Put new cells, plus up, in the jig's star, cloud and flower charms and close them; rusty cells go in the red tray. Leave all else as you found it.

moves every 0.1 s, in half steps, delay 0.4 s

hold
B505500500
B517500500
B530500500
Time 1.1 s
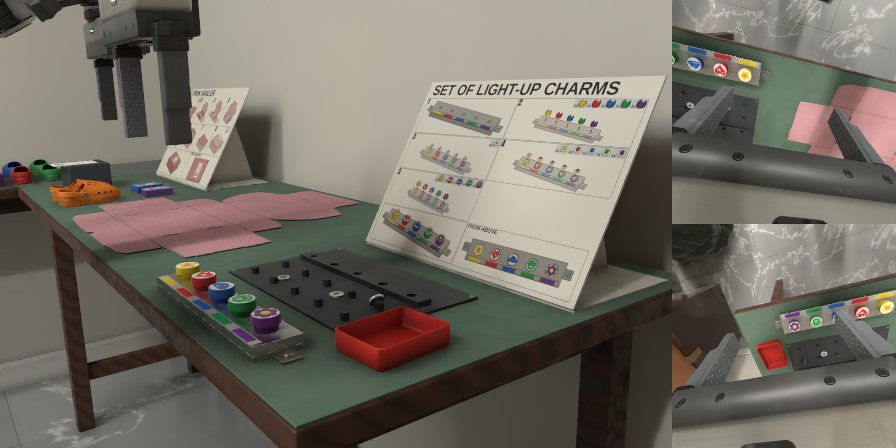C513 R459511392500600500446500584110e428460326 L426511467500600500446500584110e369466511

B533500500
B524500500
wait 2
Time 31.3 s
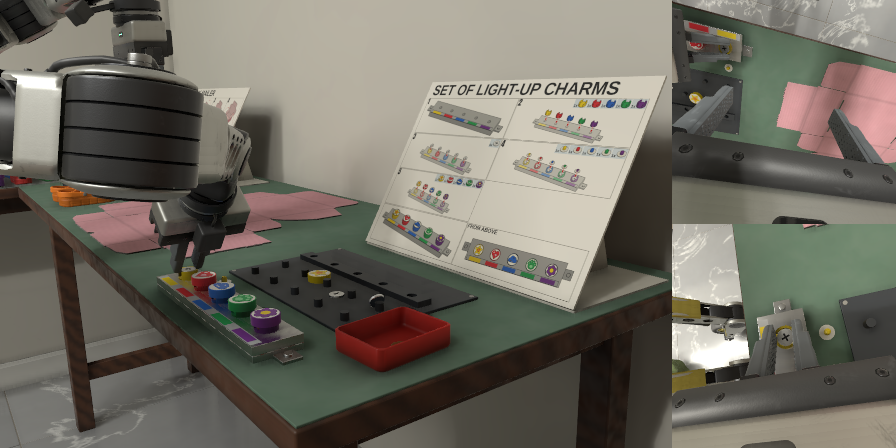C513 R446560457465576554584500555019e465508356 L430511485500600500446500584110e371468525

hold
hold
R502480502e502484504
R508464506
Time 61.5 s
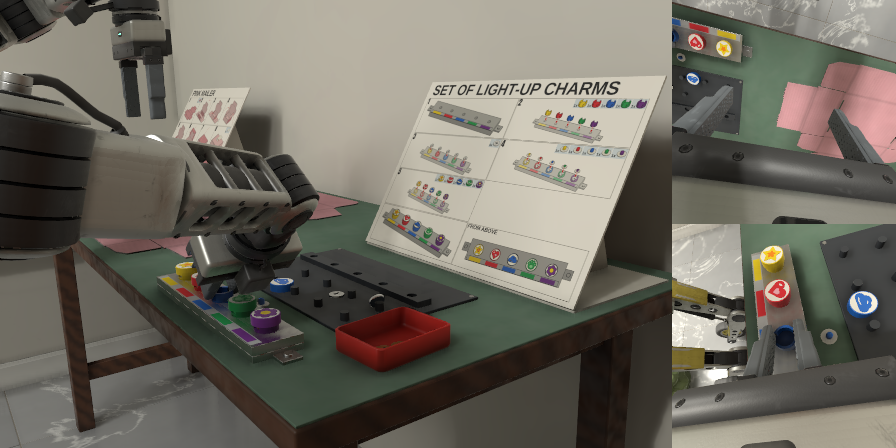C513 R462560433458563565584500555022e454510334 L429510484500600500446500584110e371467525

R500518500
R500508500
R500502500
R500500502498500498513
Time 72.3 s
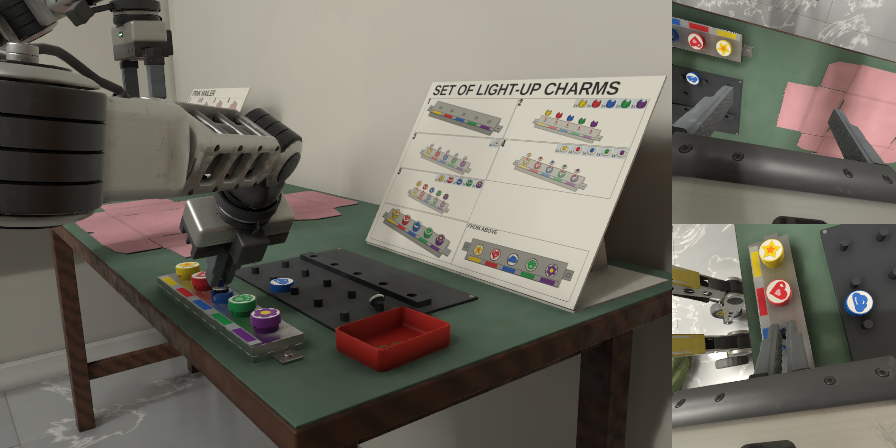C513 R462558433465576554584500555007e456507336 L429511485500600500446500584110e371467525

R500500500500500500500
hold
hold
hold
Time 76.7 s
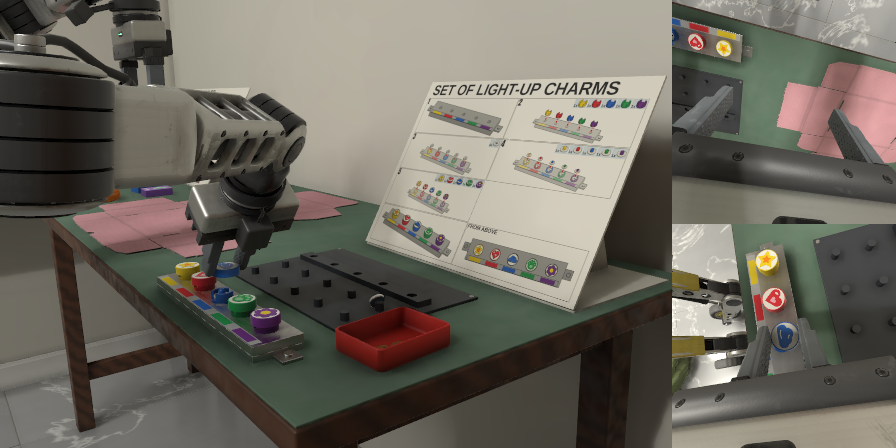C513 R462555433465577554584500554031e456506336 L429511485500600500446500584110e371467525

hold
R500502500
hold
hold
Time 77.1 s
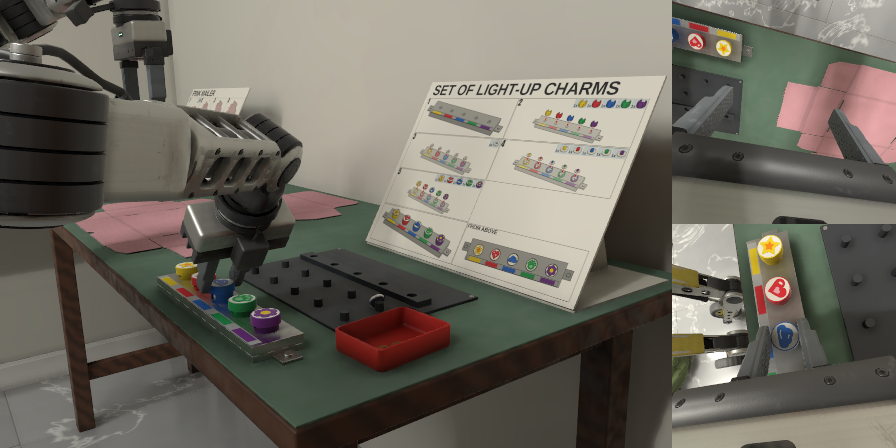C513 R462559433465577554584500555031e456507336 L430511485500600500446500584110e371467525

R500502500
R500506500
R500512500
R500518500
R500522500
R500524500
R500526500
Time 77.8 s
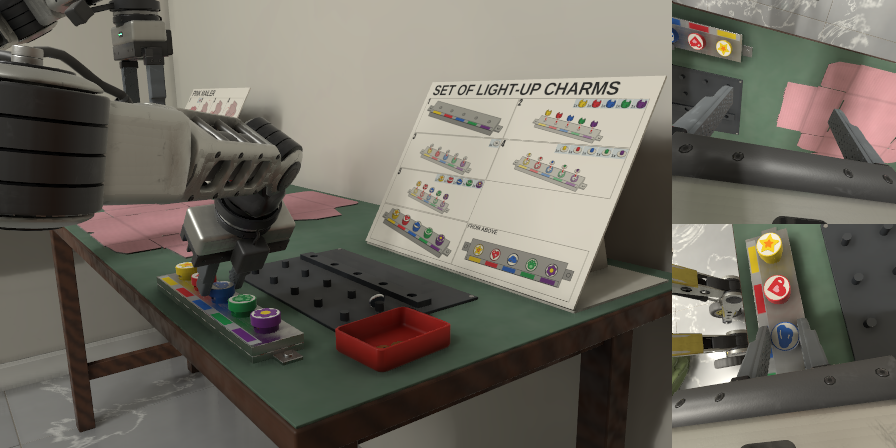C513 R462559433465576554584500555031e456507336 L429511485500600500446500584110e371467525

hold
hold
R500516500
R500506500
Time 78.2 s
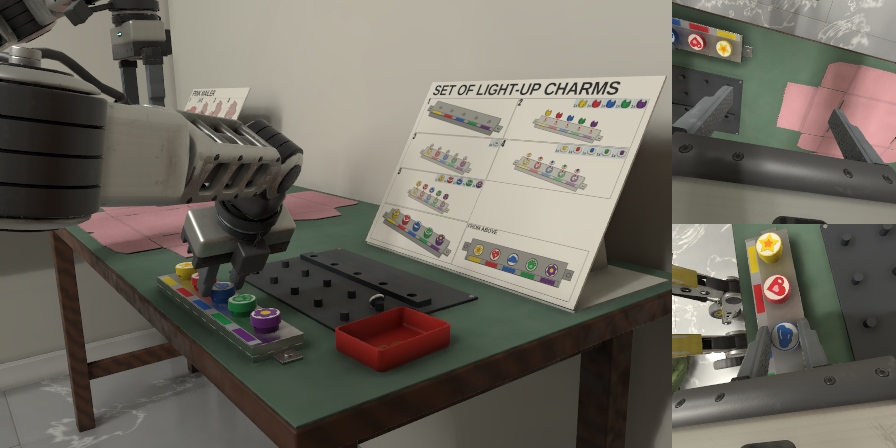C513 R462560433465576555584499555031e456507336 L429510484500600500446500584110e371467525

R500502500
R500498500498500500513
hold
hold
hold
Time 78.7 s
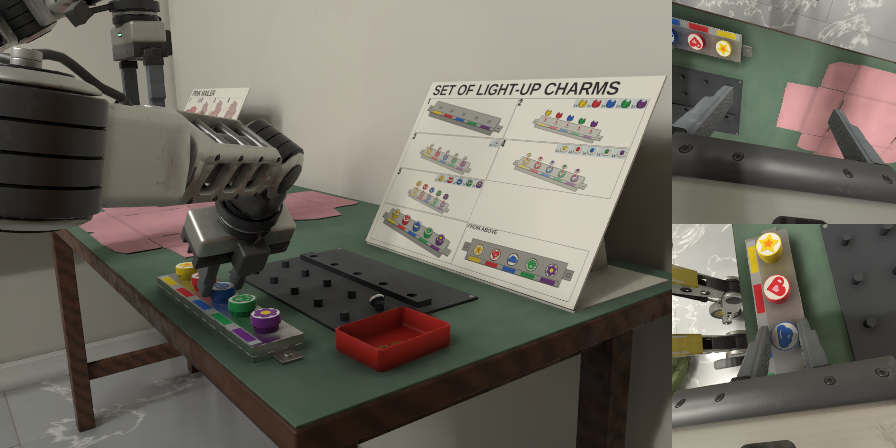C513 R462560433465576554584500555031e456507336 L429511485500600500445500584110e371468525

R500498498
R504482492
R513466480
R536464447500500500503
R557474414
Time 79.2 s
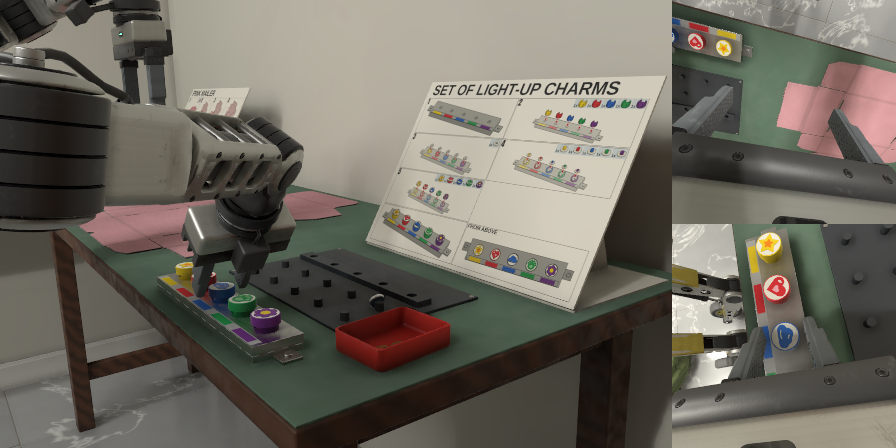C513 R462559432465577554584500555044e456507336 L430511485500600500446500584110e371467525

R564488402
R557502410
R536522441
R517538475
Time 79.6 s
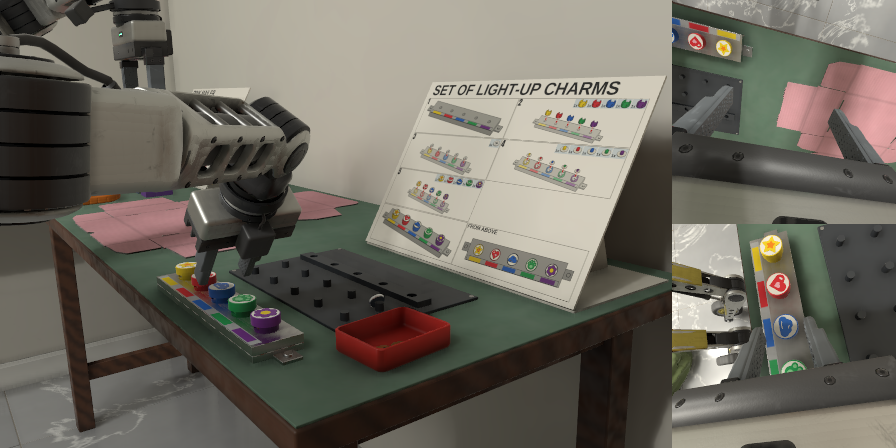C513 R467553424465577554584500554047e452505330 L429511485500600500446500584110e371467525

R504536494500500500500
R502524498
R500512500
R500504502500500500460
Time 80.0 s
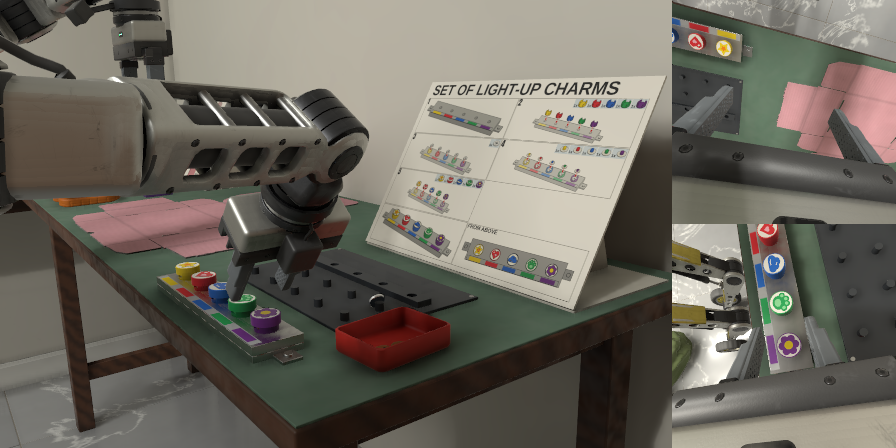C513 R477555409465576554584500555047e449505326 L430511484500600500446500584110e371467525

R500500502500500500460
R500500500500500500461
hold
hold
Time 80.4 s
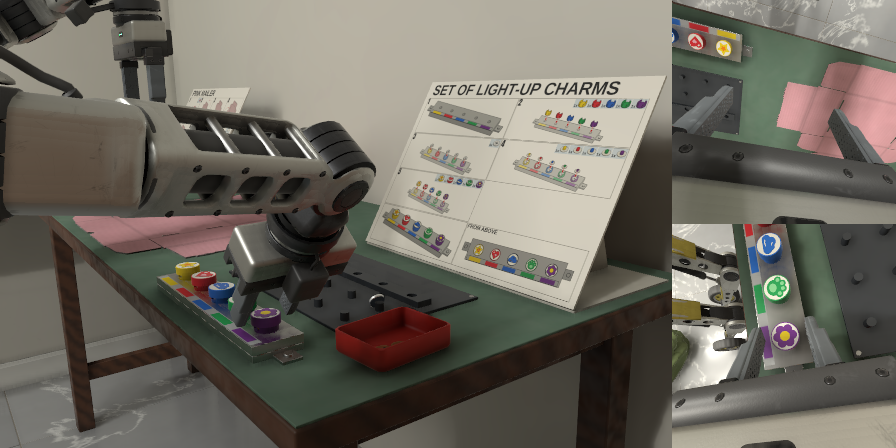C513 R478559408465576554584500555047e449506326 L430511485500600500446500584110e371467525

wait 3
R500496500
R500492500
R500488500
R500482500
R500482500
R502486502
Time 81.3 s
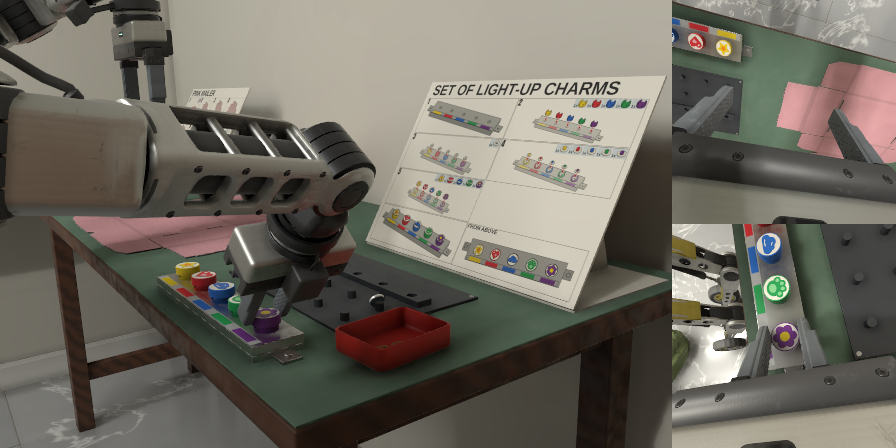C513 R478559408465577554584500555031e449506326 L430511485500600500446500584110e371467525

R515492517e515492515
R531498537e533496537
R550504560e548508562
R559508572
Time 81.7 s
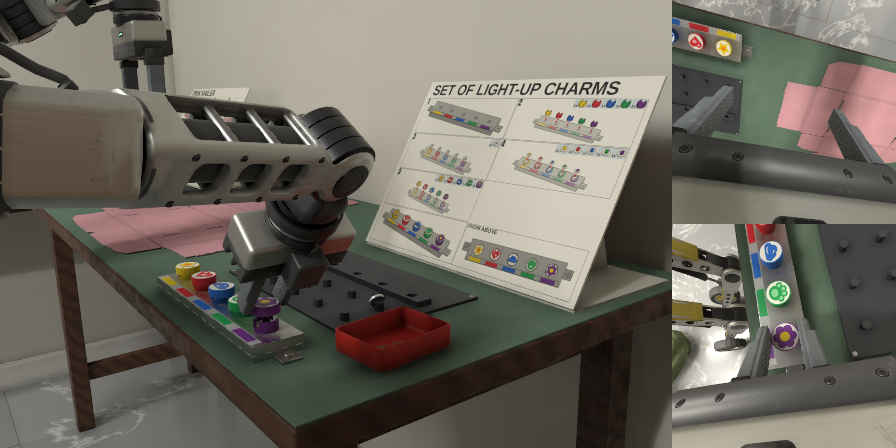C513 R478556408465576554584500554031e449505326 L430511485500600500446500584110e371467525

R558516568
R548526556
R529536533
R510540510
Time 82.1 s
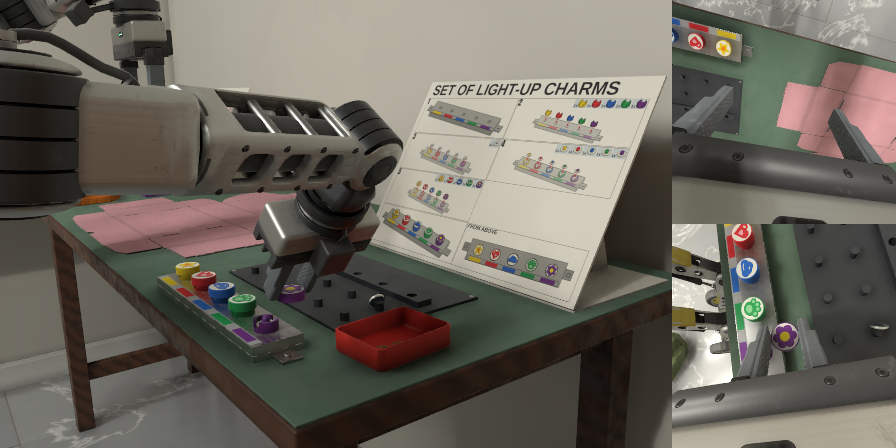C513 R487556420464576554584501555031e458506338 L430511485500600500446500584110e371467525

R502532500
R500518500
hold
R500502498500500500511
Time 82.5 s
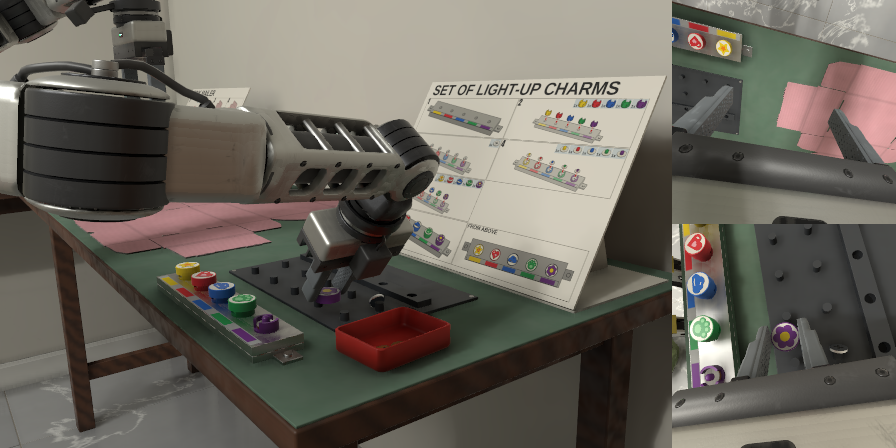C513 R494563428464576554584500555031e462510348 L430511485500600500446500584110e371467525

hold
hold
hold
hold
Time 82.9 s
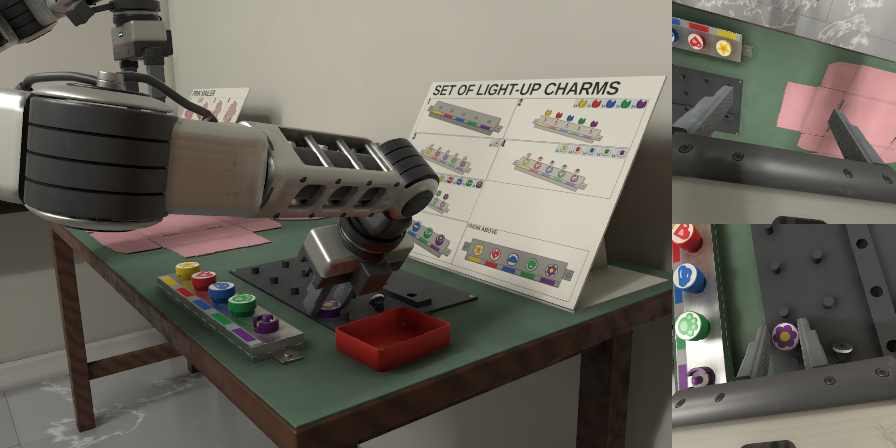C513 R494565428465576554584500555031e462510348 L429511485500600500446500584110e371467525

hold
R500480500
R494458494498500500474
R471448467
R446456436500500500500
R435470422
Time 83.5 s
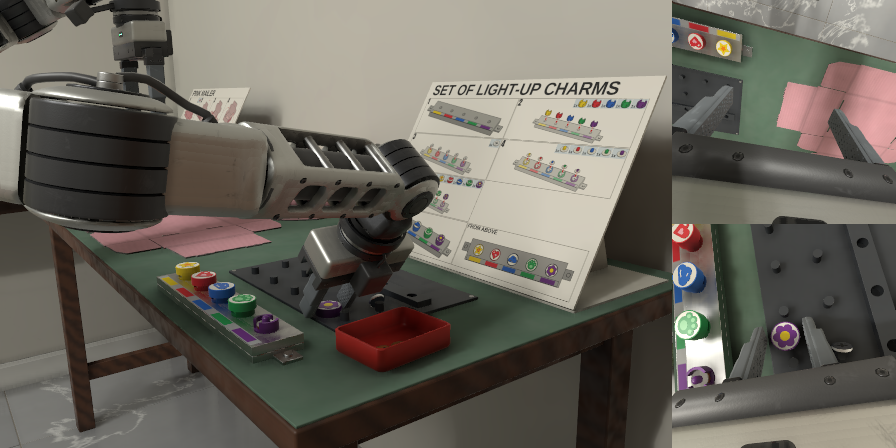C513 R494564427465576554584500554042e462510348 L430511485500600500446500584110e371467525

R435488426
R452510446
R473522469
R490522488
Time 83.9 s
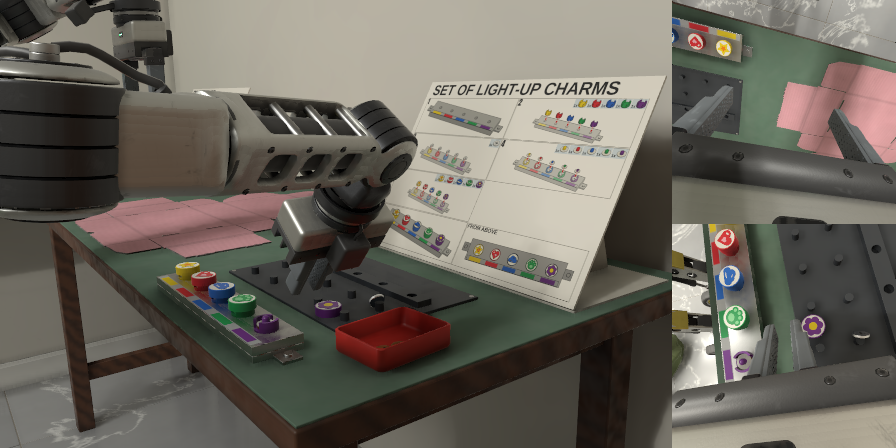C513 R485555416465577554584500554016e455506334 L429511484500600500446500584110e371467525

R498516498
R500512500
R500508500
R500504500
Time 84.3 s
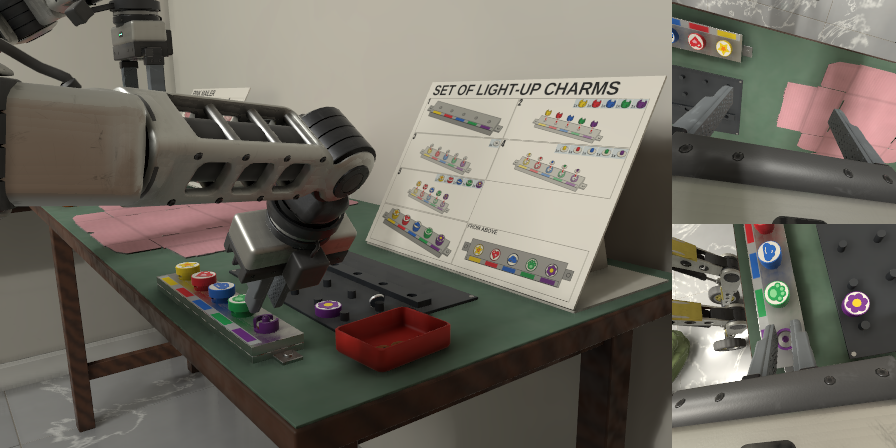C513 R478558408465577554584500554016e449505326 L430511485500600500446500584110e371467525

hold
R500500500500500500490
hold
hold
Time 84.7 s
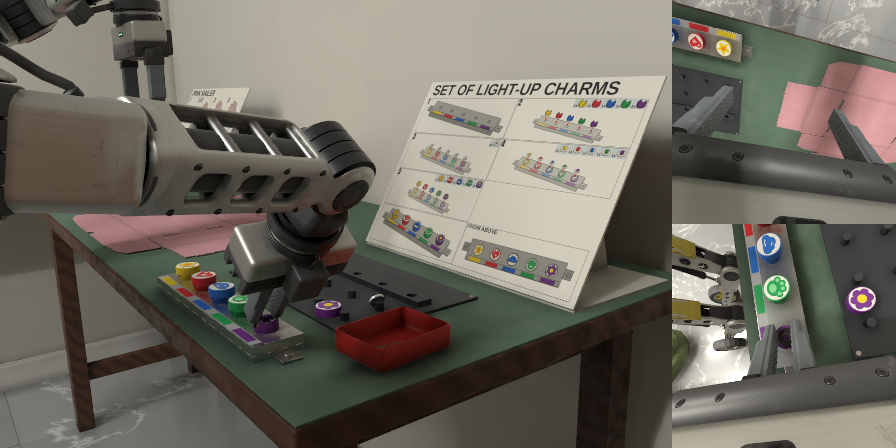C513 R478559408465577554584500555016e449505326 L430511485500600500446500584110e371467525

hold
hold
hold
R500496500
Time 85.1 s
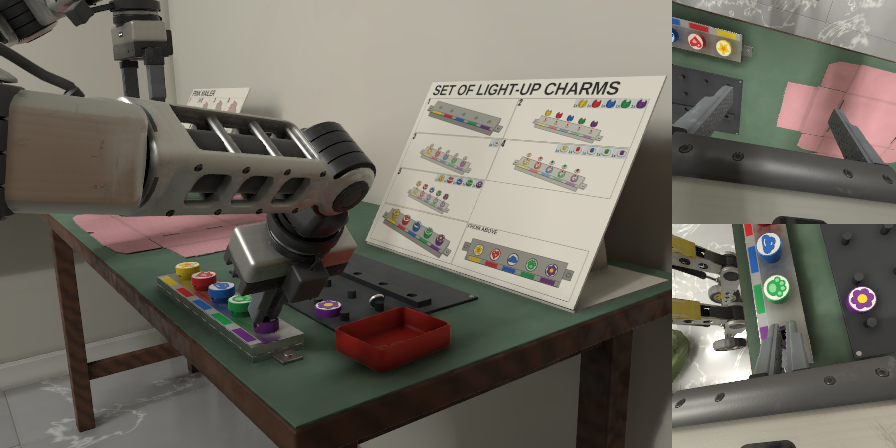C513 R478559408465577554584500555007e449505327 L430511485500600500446500584110e371467525

R502490502
R510478506
R521474515
R545494530e535498539
R561522540e544506558
R545542530e530518545
R516550511e511520520
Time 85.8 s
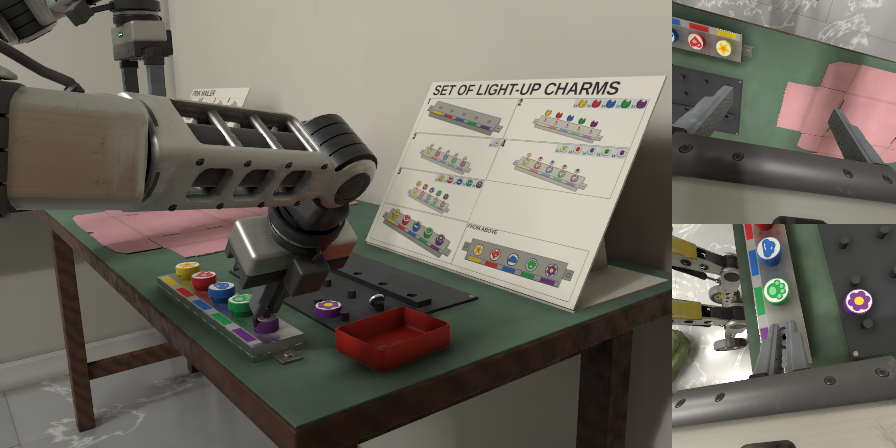C513 R479556409465577554584500555007e450505328 L429511485500600500446500584110e371467525

R500538498e502510504
R500522498
hold
R498502500500500500509
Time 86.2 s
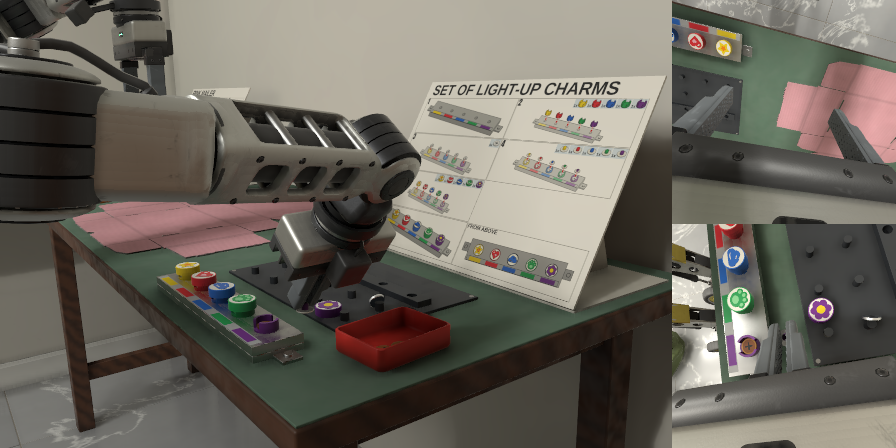C513 R488561416464576554584501555007e457508337 L430511485500600500446500584110e371467525

hold
hold
hold
hold
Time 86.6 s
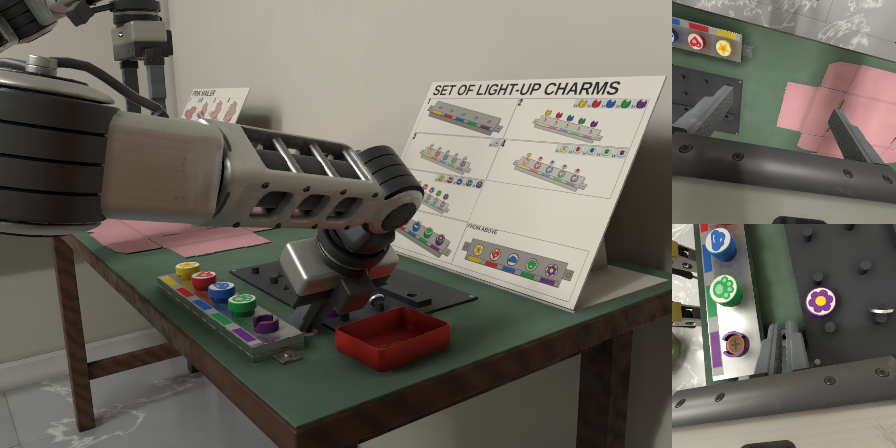C513 R489565415465576554584500555007e457508337 L429511485500600500446500584110e371467525

hold
R500476500502500500500
R496454496506500502522
R469450479514500508500
R443464464521500515500
R447492466520500513500
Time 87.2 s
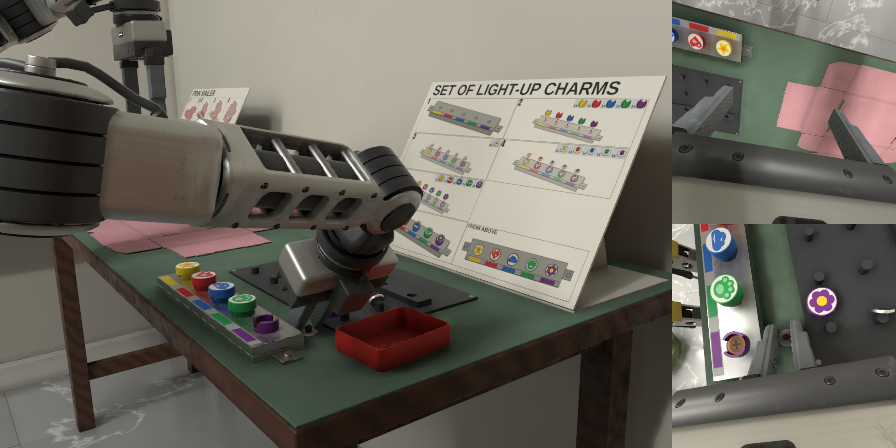C513 R488565415464576554584500555016e456508337 L430511485500600500446500584110e371467525

R467516479512500508500
R486526492
R496520496
R500510500
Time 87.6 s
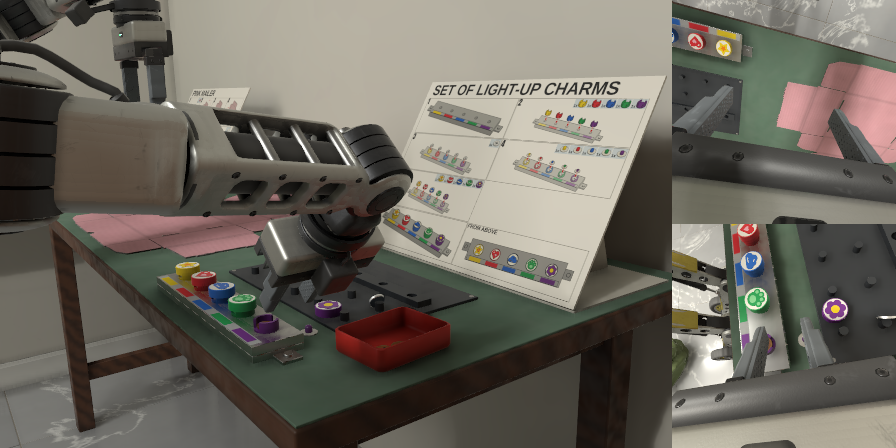C513 R481556410460567562584500554038e449506327 L429511484500600500446500584110e371467525

R500504500
hold
R500500500500500500462
hold
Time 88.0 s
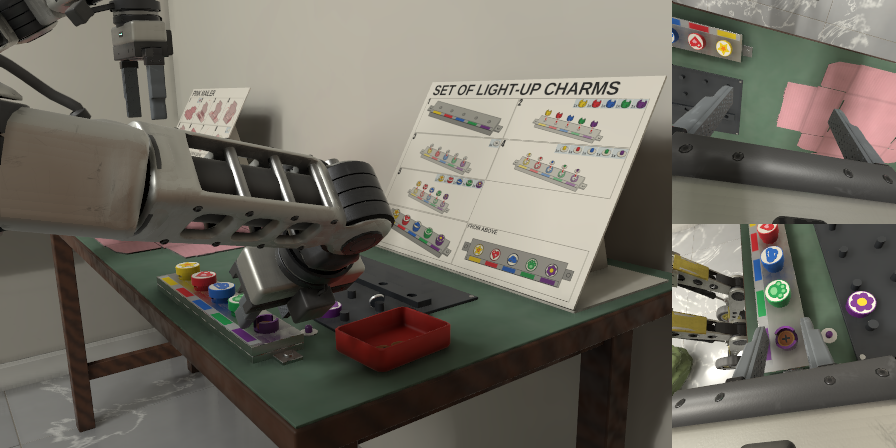C513 R478561408458564564584500555038e449507327 L430511485500600500446500584110e371467525

hold
hold
hold
hold
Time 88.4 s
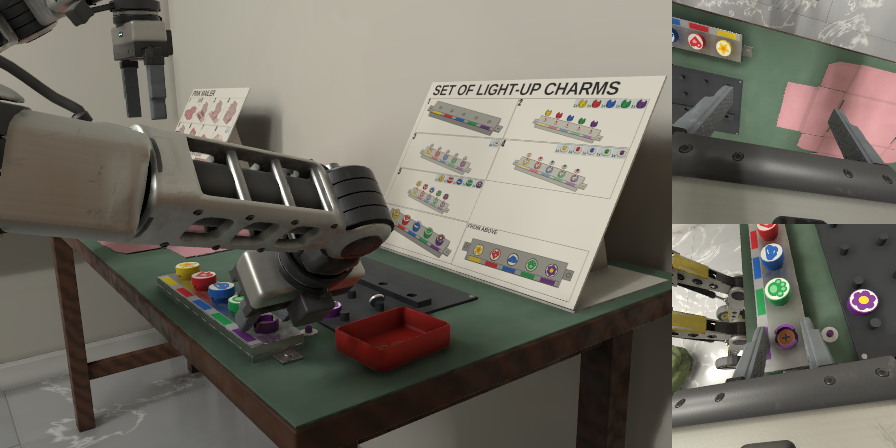C513 R478561408458564564584500554022e449507327 L430511485500600500446500584110e371467525

R500494500
R500490500
R500484500
R500478500
R500470500
R500458500
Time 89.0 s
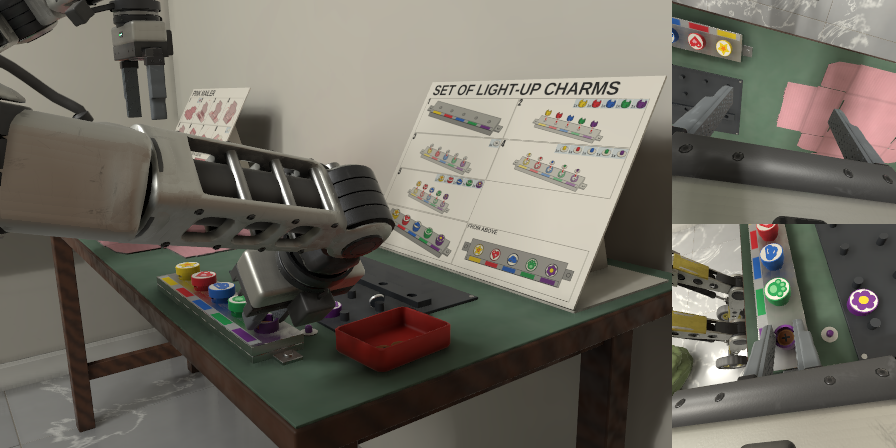C513 R478561408458565564584501555022e449507327 L430511485500600500446500584110e371467525

R500462498498498498500
R506462502492498496500
R516466507477494485500
R526476513461490473500
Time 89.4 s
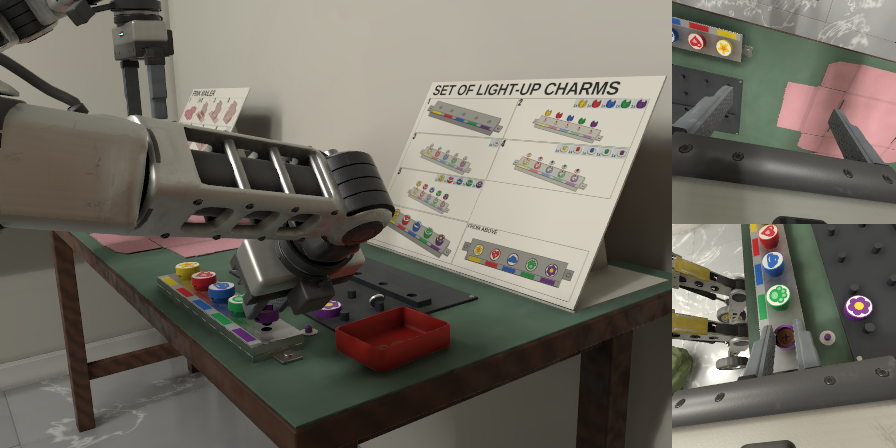C513 R478556408458564564584500555022e448506326 L429510484500600500446500584110e371467525

R531488517451486464500
R533492515447486460500e544478558 Le500500500
R537496515447486458500e542474564
R540500513450486456500e538474565
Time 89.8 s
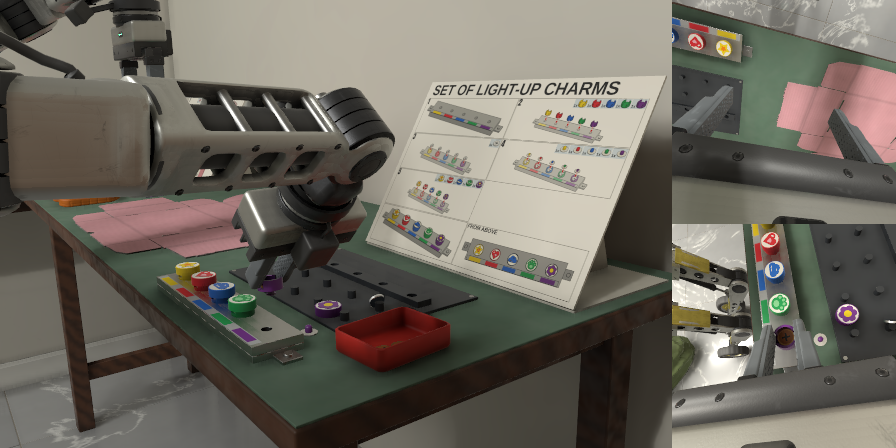C513 R481549410463578551581500558022e451504329 L429511485500600500446500584110e371467525

R538512513452486456500
R536516513456486456500
R530516513461488463500
R526514509469490469500
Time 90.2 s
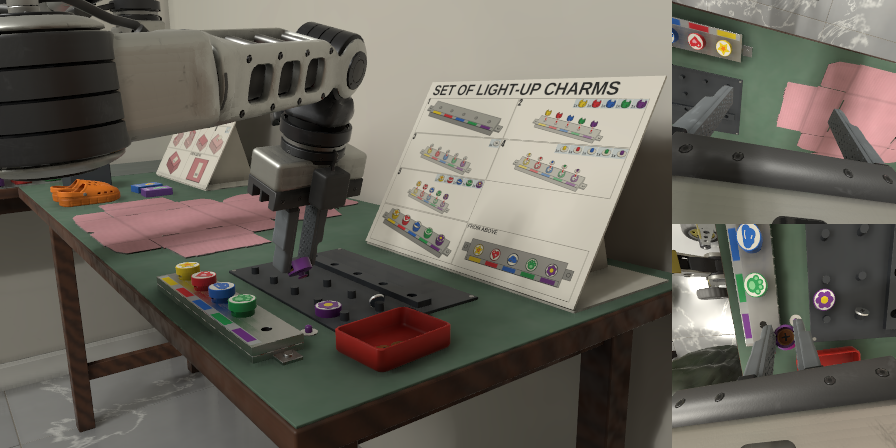C513 R489548413487598514575500567022e460499343 L430511485500600500446500584110e371467525

R518512507479492477500
R512508504487496484500
hold
R502500500498500498500
